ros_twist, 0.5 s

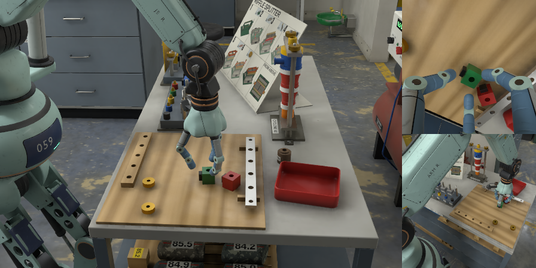R 522 1 58, -1 0 -100, 93 37 -1, 48, tips 0 -32 147, 27 16 146, -28 16 147. Base. Camera 861 -841 634, -34 81 -48, 93 37 -3

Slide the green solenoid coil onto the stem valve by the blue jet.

twist: {linear: {x: -0.004, y: 0.000, z: -0.044}, angular: {x: 0.00, y: 0.00, z: 0.00}}
gripper: {position: 0.047}
thumb: {thumb_x: 0.000, thumb_y: 0.000, thumb_z: 0.000}
index: {index_x: 0.000, index_y: 0.000, index_z: 0.000}
middle: {middle_x: 0.000, middle_y: 0.000, middle_z: 0.000}
cmd_vel: {linear: {x: 0.000, y: 0.000}, angular: {z: 0.000}}
